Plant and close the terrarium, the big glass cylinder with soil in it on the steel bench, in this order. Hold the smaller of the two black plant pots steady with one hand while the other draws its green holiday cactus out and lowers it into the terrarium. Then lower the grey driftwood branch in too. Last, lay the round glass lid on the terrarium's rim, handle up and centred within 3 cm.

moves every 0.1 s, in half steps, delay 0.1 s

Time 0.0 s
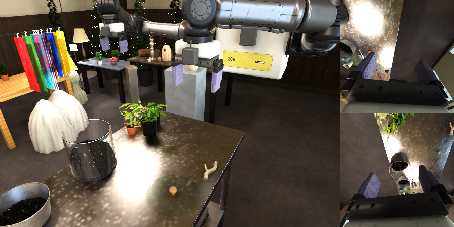C528 R438554502500600500585500448094e453538576 L515553386500600500586500448094e596516394

hold
B500499501
B500496504
B500492509
B500488514
B500484518
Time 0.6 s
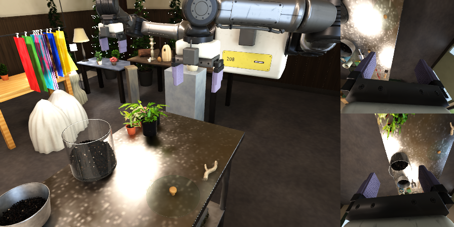C528 R437554501500600500586500449094e451538575 L515553386500600500586500449094e596516395

B499480522
B499475526
B499471531
B497467535
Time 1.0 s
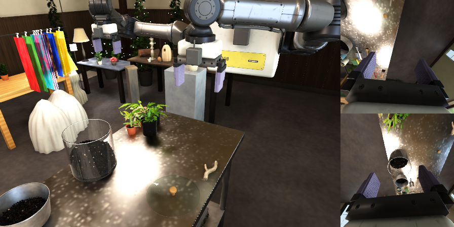C528 R430554495500600500589500455094e440538570 L516553386500600500589500455094e596516400

B496464538
B495460541
B493455544
B490451548
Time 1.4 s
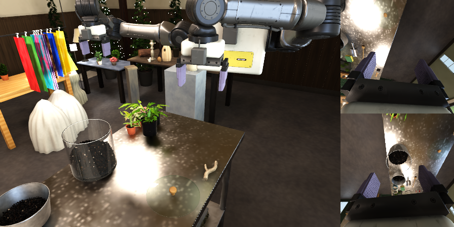C528 R419554484500600500595500467094e416538559 L519553387500600500595500468094e596516414

B487448551
B485445553
B482443555
B478441558
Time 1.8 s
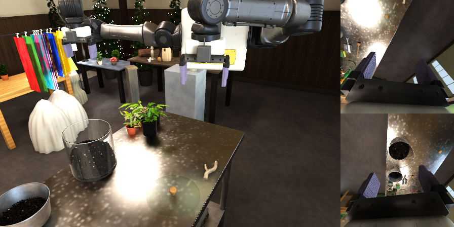C528 R408554475500600500598500481094e398538550 L520553393500600500598500481094e594516428

B475439559
B471438561
B467438562
B463438562
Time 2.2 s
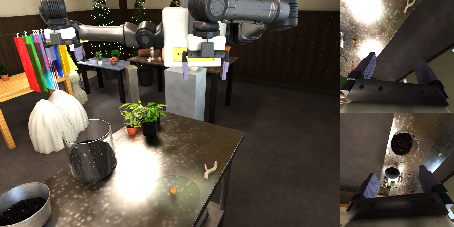C528 R397554465500600500600500499094e373538537 L522553405500600500600500499094e588516453

B460439563
B457440564
B454444563
B452446562
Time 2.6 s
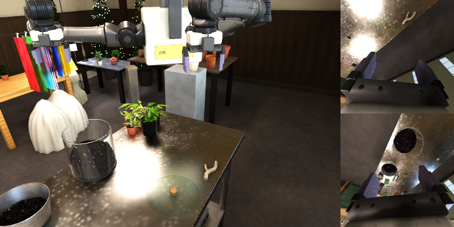C528 R389554459500600500598500518094e351538525 L524553424500600500598500518094e579516484

B450449562
B448453561
B448457560
B449461557
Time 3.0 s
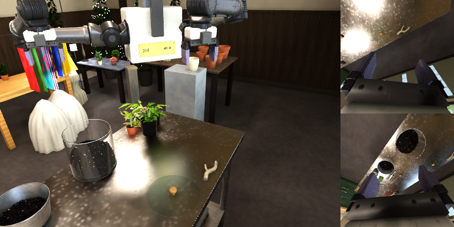C528 R385554457500600500593500537094e336538514 L524553448500600500593500537094e567516518

B450465556
B451469554
B452473551
B454477548
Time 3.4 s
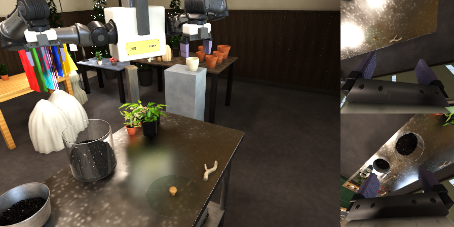C528 R386554459500600500584500554094e325538505 L524553477500600500584500554094e550516557

B458480545
B461483541
B464487538
B468489535
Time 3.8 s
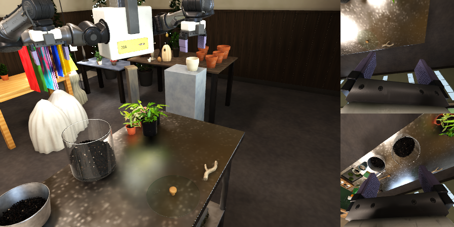C528 R388554462500600500577500564094e323538501 L523553497500600500577500564094e542516576

B472491531
B475493527
B479494523
B483496519
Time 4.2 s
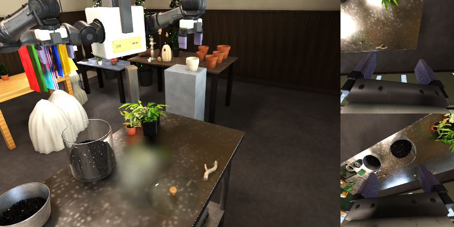C528 R391554466500600500570500571094e323538499 L522553514500600500570500571094e533516594

B487498514
B491498510
hold
hold
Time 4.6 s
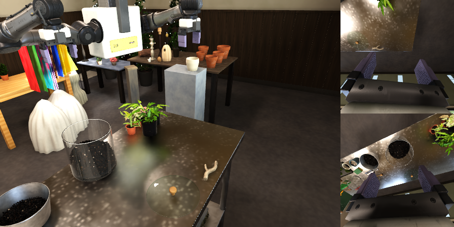C528 R393554468500600500567500574094e323538497 L521553522500600500567500574094e529516603

hold
hold
hold
R500504500 L500504500
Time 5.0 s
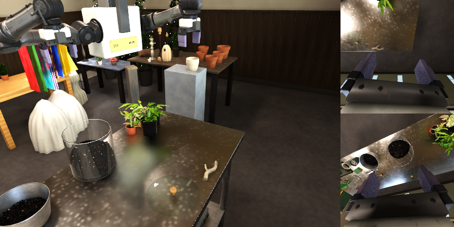C528 R393554468500600500567500574094e323538497 L521553522500600500567500574094e529516603

R500516500e500516500 L500516500e500516500
R500532500e500532500 L500532500e500534500
R500546500e500544500 L500546502e500544500
R500548500e500548500 L500548500e502546500
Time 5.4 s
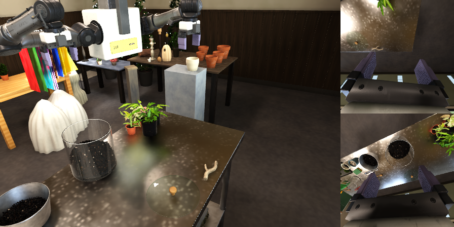C528 R393559468500600500567500574094e323544498 L521558522500600500567500574094e529523603

R500546500e498546500 L500546500e502544500
R500538500e500538500 L500538500e500538500
R500524500e502528500 L500524500e498530500
L500508500e498514502
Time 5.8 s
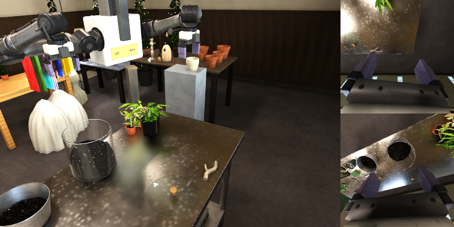C528 R393568468500600500567500574094e323552498 L521567522500600500567500574094e529530603

hold
hold
hold
hold
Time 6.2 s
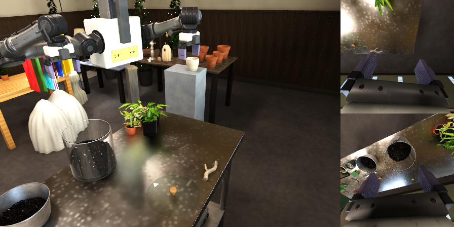C528 R393569468500600500567500574094e323553497 L521568522500600500567500574094e529531603

R511504512500494502500 L494516504504498506500
R525506527502486502500 L487536513511494514490
R544512546504478504500 L477564523519488521500
R559516563504470506468e527462485 L467584530523486529500
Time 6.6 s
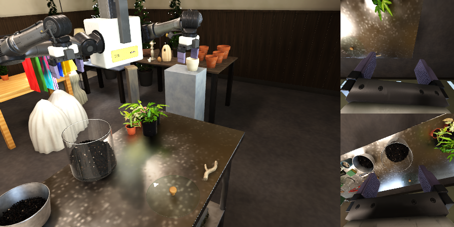C528 R397570472499600501561500579094e324551497 L519573524493600505564500577094e529534603

R568520575504464506500e543462478 L463596532526484537500
R572524579504460508500 L462598534526482539500
R572524579504460508500 L462598534526482539500
R570526581504460508500 L463598532524482541500
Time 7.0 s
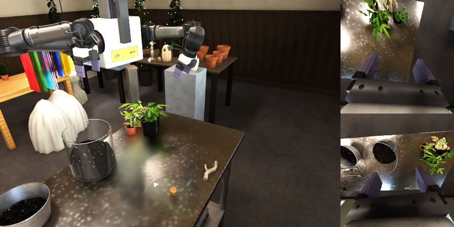C528 R412574488492600502537501593078e333541493 L511595531465591522554500584084e533549603

R570528581502460508500 L465598532522482541500
R570530581502460506500e597440483 L465598532520482541500e503588516
R568532579502462506500e607444487 L465598530520482543500e499588516
R566534579500462508500e620452492 L465598530518482543500
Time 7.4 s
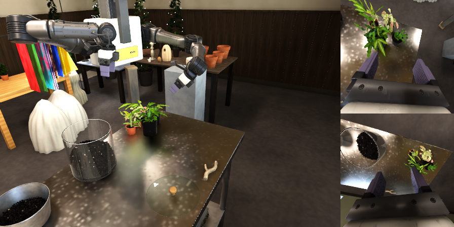C528 R429582508485599500504500600062e358525487 L502619539432567530540500592084e534574606

R566536581500460508500e628462498 L465596530516482543500
R566538579500460508500e634472504 L465594530514482543500
R564540577498460508500e639480511 L463594528512484543500
R564542579498460508500e641490519 L461592528512484543500
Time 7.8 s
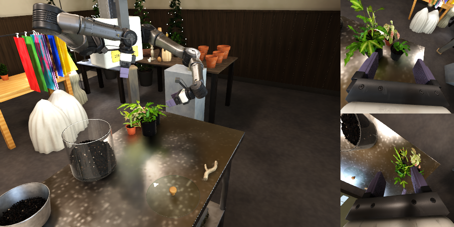C528 R442589523479598495478500598062e380519487 L496638545413541526529500596084e532590610

R562544577498460506500e640500529 L457588526510484542500
R562548575496460506500e636510537 L457580524508486536500
R560552575496460506500e632518546 L463560518505490524500
R558556573496462506500e627526554 L475536511503494512500
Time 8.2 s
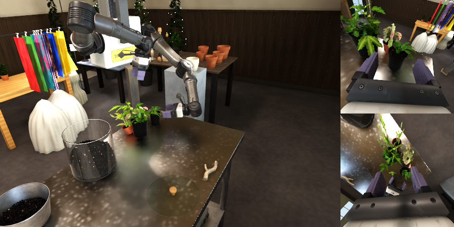C528 R455599540476596486449500586062e411519493 L487656551402512518518500598084e522610613

R557558569496462506500e619534560 L488516505
R555564567494462506500e611542565
R549572562494460504500e599548565
R545578554494460504500
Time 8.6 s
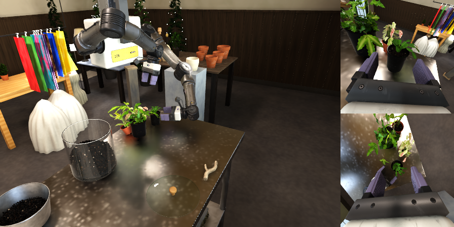C528 R468613555476594475426500568062e438526506 L484659552402509516516500599084e519614614

R538586536492462504500
R529594519492462502500
R516592495494468502500
R503582474496476502500e517546511
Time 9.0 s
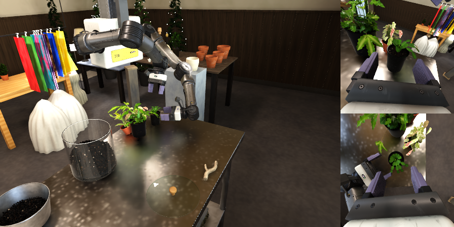C528 R476635562483591463409500542062e456543520 L484659552402509516516500599084e519614614

R494562466498484500500e504530500
R493536474498492500500e498520492
R495516486
hold
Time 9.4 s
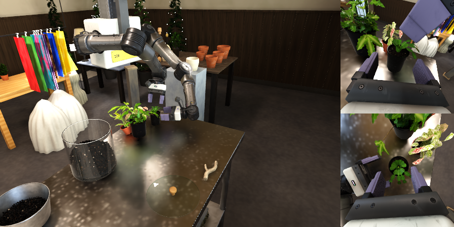C528 R474644556485590460406499534062e457548519 L484659552402509516516500599084e519614614

hold
hold
L502500502500498500492
L506500502500494500500
R500500500 L510500504500490500500
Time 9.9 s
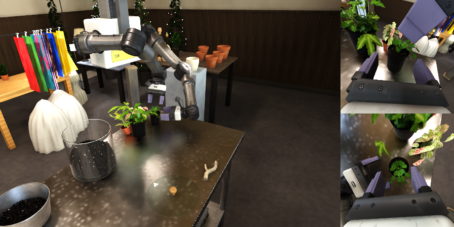C528 R474644556485590460406500534062e457548519 L485659552401509514514500599084e520614615

L512498505500486500500
L512498505500488500500
L508498506500492500500
hold
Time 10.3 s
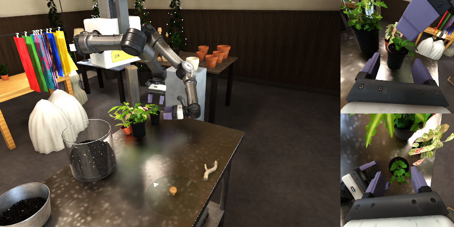C528 R475644556485590460406500534062e457548519 L487659553401509506506500600076e523615620

hold
hold
R498506496500492500500 L494506500
R498514494500486500500 L488510501
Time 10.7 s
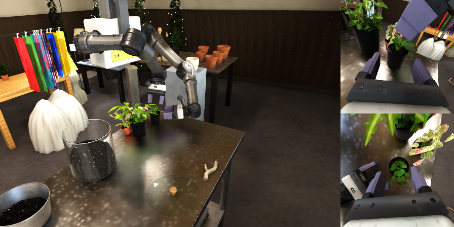C528 R475645556485590460406500534062e457548519 L487659553401509505505500600076e523615621

R496526490500486500500e493524484 L476516501
R493532486500486500500e487548477 L468520502
R493534484e480556469 L462518500
R495534484e481550473 L460514500
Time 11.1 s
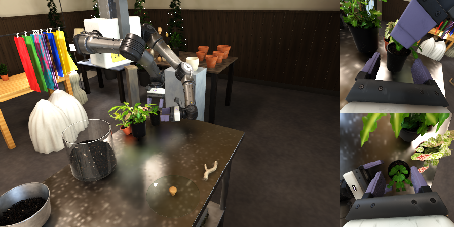C528 R473650554490590459403499523062e455554516 L482663553401509505505500600076e521617621

R499526488e487536485 L462510502
R500518492e494518492 L466508502
L474504501
R500502498 L484502501
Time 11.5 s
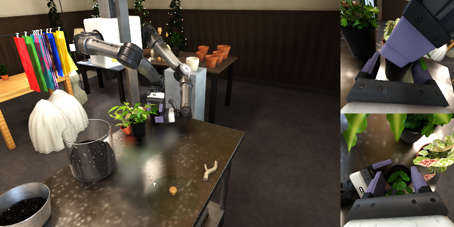C528 R473656551490590459403500523062e452562512 L474665553401509506506500600076e519619621

L492500500
hold
hold
R500500500500500500497 L500500500500498500497
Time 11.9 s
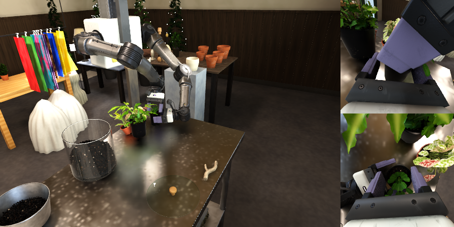C528 R473656551490590459403500523062e452562512 L472665554401509506506500600076e519620622

R500500500500500500496 L502500500500498500496
hold
R500500500500500500497 L500500500
L500500500500502500497
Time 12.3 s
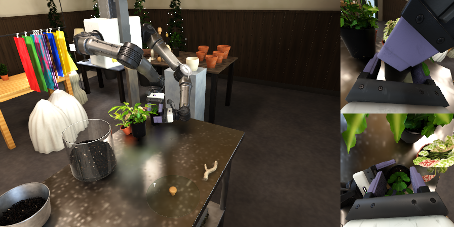C528 R473656551490590459403500523055e452562512 L472665554401509505505500600072e519620622

R500500500500500500497
L500500500500500500497
R500500500500500500497
L500500500500500500497
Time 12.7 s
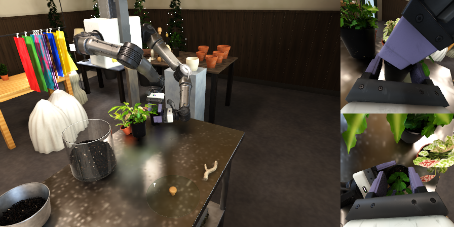C528 R473656551490590459403500523049e452562512 L472665554401509505505500600066e519620622

R500500500500500500497
L500500500500500500497
hold
hold
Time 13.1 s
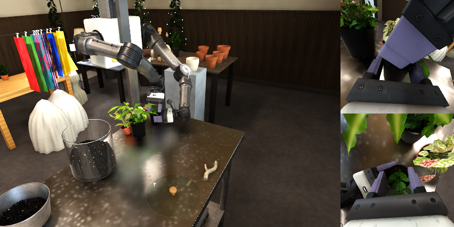C528 R473656551490590459403500523049e452562512 L472665554401509505505500600061e519620622

L500500500500500500497
hold
hold
R500492502
R500480502
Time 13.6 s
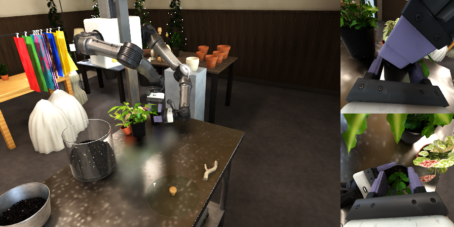C528 R473656551490590459403500523049e452562512 L472665554401509505505500600059e519620622

R500464500
R500450500
R500436500
R500428500
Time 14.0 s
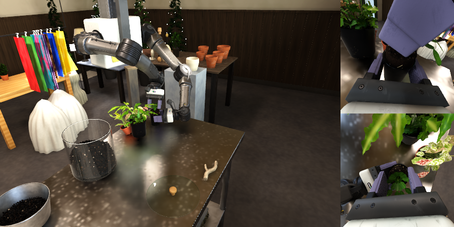C528 R473648551490591459403500523049e451557511 L472665554401509505505500600060e519620622

R500420498e486438493
R500410498500500500500e482430493
R502400500e476424493
R500394498
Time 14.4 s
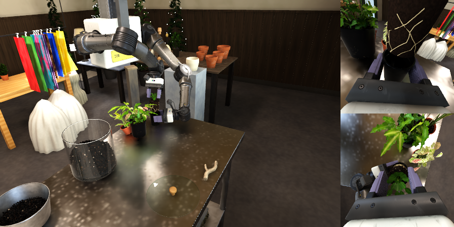C528 R473630551490591459403500523049e448543509 L472665554401509505505500600060e519620622

R491402486500502500500
R480418469
R461442444500506500500
R448464422500508500500
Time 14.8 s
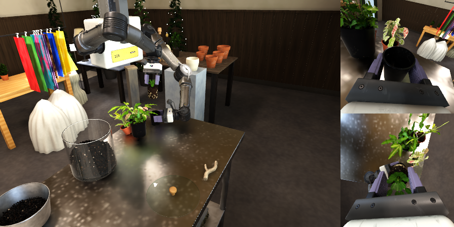C528 R471609548490591459403500524049e438528505 L472665554401509505505500600060e519620622

R440478411500508502500e401478443
R438482409500510500500
R440484409498510500500
R440486409498508500500
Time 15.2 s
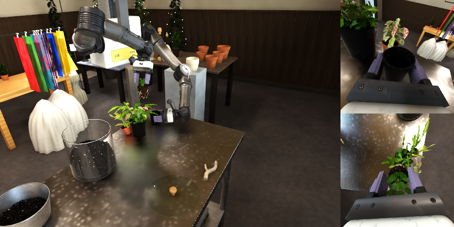C528 R458603530488591460405500530049e416523493 L472665554401509505505500600060e519620622

R440488409500508500500
R438490409500510500500
R440490409498510500500e379532476
R440490409498508502500e383540484
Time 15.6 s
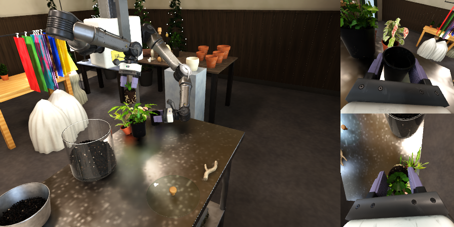C528 R442600507485591461407500538049e383528483 L472665554401509505505500600060e519620622

R437492407500508502500e384536494
R437494407500508500500e386544500
R439496407498510500500e394552503
R439496407498510500500e410542512
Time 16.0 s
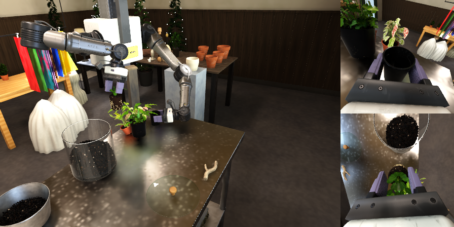C528 R430599489482591462409500542049e363535483 L472665554401509505505500600060e519620622

R439496407498508500500
R437498407498508500500
R437500407500510500500
R439502407500510500500
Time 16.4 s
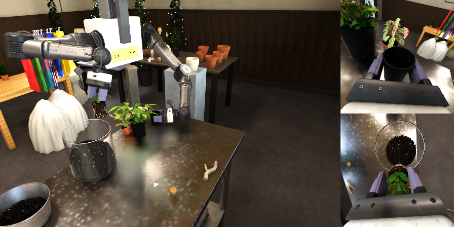C528 R414598467479591464413500549049e341546487 L472665554401509505505500600060e519620622

R441506407498508502500
R442510411498506502500
R455510430498504500500
R472508451
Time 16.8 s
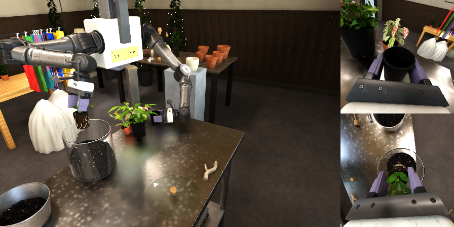C528 R402600449477591465416499554049e335550490 L472665554401509505505500600060e519620622

R487504475
hold
hold
R502500500500502500500
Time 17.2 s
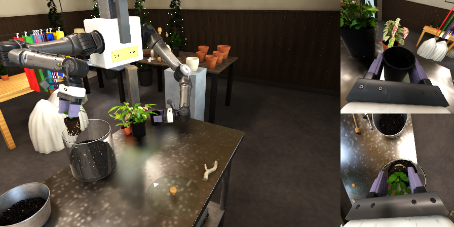C528 R398601443477591465416500555049e334552491 L472665554401509505505500600060e519620622

hold
R502498500500500500500
R500500500
R500510500
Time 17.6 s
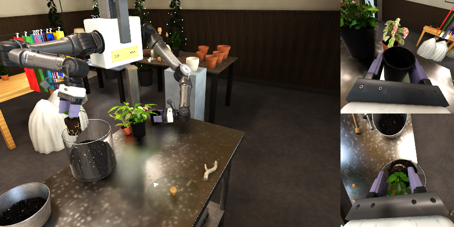C528 R398601443477591465417500555049e334552491 L472665554401509505505500600060e519620622

R500526500
R502548500
R502570500
R500586500
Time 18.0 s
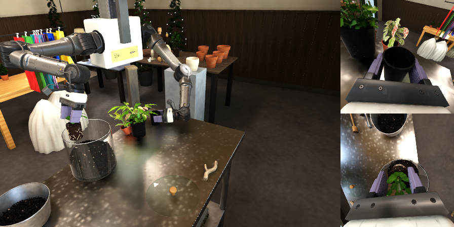C528 R399609443477591465417500555049e335553490 L472665554401509505505500600060e519620622

R498592502e514526491 Le498500500
R500590502e515528489
R500584500e521518489
R502570500
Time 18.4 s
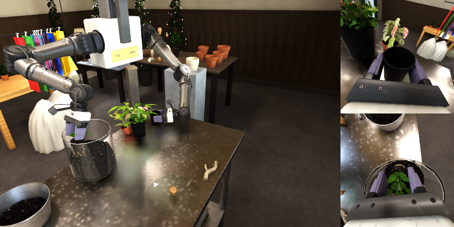C528 R398632443477591465417500555049e339558487 L472665554401509505505500600060e519620622

R500560500
R500550502
R498542500e510518498
R498532500
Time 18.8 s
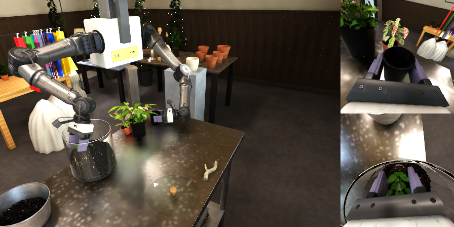C528 R398643443477591465417500555049e343561486 L472665554401509505505500600060e519620622

R498522502500500500511 L500500500500500500522
R500512500
hold
hold
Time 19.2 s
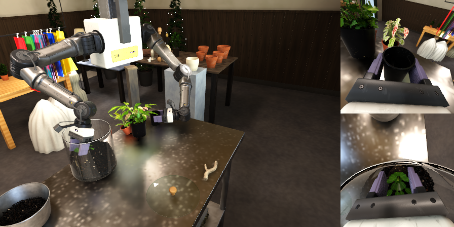C528 R398646443477591465417500555050e344562485 L472665554401509505505500600065e519620622

hold
hold
hold
hold
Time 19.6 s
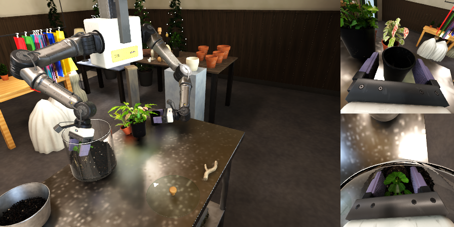C528 R398646443477591465417500555060e344562485 L472665554401509505505500600082e519620622

hold
hold
hold
hold
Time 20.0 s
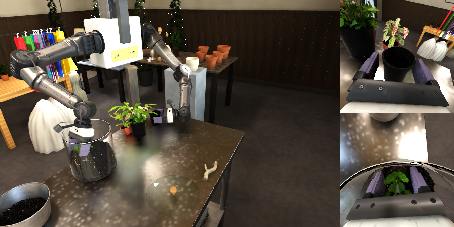C528 R398646443477591465417500555060e344562485 L472665554401509505505500600082e519620622

hold
hold
hold
hold
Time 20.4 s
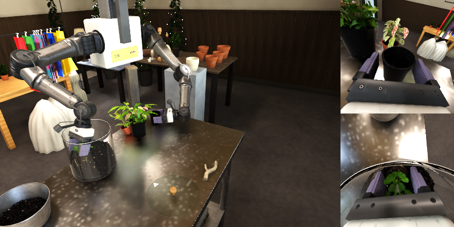C528 R398646443477591465417500555060e344562485 L472665554401509505505500600082e519620622

hold
hold
hold
hold
